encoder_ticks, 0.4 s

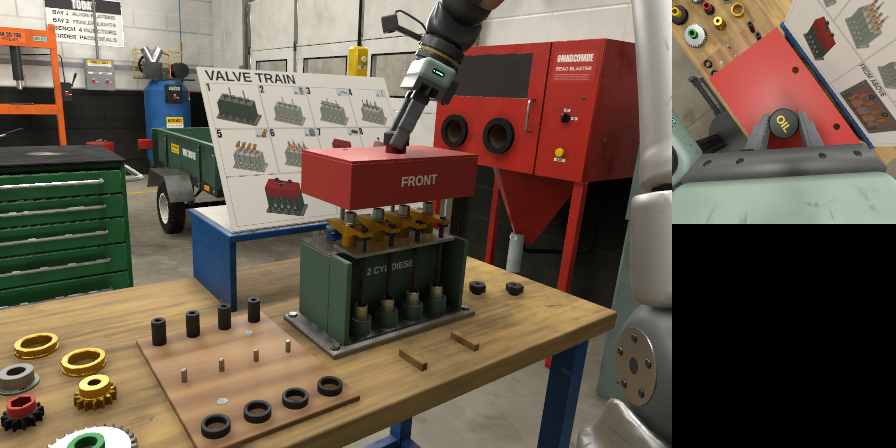R joints 38 17 15 88 20 73 -88, 541 -147 298, 21 34 -91, 85 -52 1, 39. Torso joints 460. Base. Camera -55 367 366, 80 -54 -26, -55 -83 4
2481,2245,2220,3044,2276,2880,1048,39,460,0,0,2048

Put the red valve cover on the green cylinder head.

2483,2246,2220,3057,2279,2866,1040,29,460,0,0,2048
